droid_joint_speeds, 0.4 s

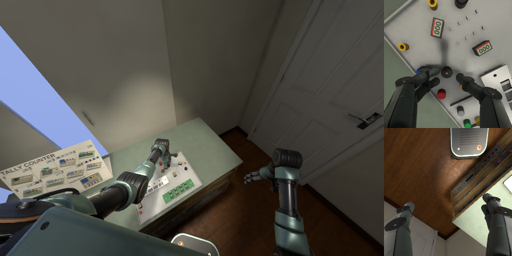R joints 9 5 106 5 -115 -88, 452 -260 1014, 0 0 -100, 0 100 0, 126, tips 0 -75 146, 12 74 147, -12 74 147. L joints 27 6 44 6 -72 6, 533 296 818, 0 -1 -100, -98 -19 0, 30, tips 0 24 145, 12 -23 146, -12 -23 147. Torso joints 902. Base. Head 14 46. Camera 132 19 1664, 67 16 -72, 23 -97 0

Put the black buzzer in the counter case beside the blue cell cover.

[0.00, 0.00, 0.00, 0.00, 0.00, 0.00, 0.00, 0.000, 0.000, 0.000, 0.000, 0.000, 0.000, 0.000, 0.000, 0.000, 0.10, -0.01, -0.28, -0.01, 0.18, -0.02, 0.82, 0.000, -0.012, 0.000, 0.000, 0.011, 0.000, 0.000, 0.011, 0.001, 0.000, 0.000, 0.000, 0.000, 0.00, 0.00]
